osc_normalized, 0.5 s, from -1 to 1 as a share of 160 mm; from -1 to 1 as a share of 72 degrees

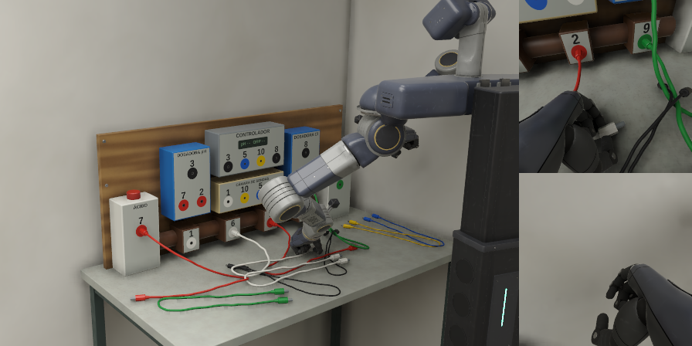R 496 -146 298, 33 -44 -84, 14 -85 50, 13, tips 17 27 106, 17 67 107, 6 43 74, -10 40 66, -21 39 59. L 466 197 -5, 21 -46 -86, -91 -42 0, 2, tips 18 -34 105, 19 -58 106, 7 -44 69, -10 -40 62, -21 -39 56. Base. Camera -1238 1054 769, 90 -35 -26, -36 -93 1

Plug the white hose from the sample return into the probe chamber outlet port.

[0.000, 0.000, 0.000, 0.000, 0.000, 0.000, 0.72, 0.000, 0.000, 0.000, 0.000, 0.000, 0.000, 0.000, 0.000, 0.000, 0.000, 0.000, 0.000, 0.000, 0.000, 0.000, 0.000, 0.000, 0.000, 0.000, 0.000, 0.000, 1.00, 0.001, -0.007, -0.005, 0.003, 0.007, -0.007, 0.000, -0.003, -0.025, 0.001, -0.005, -0.019, -0.002, -0.009, -0.021, 0.000, 0.000, 0.000]
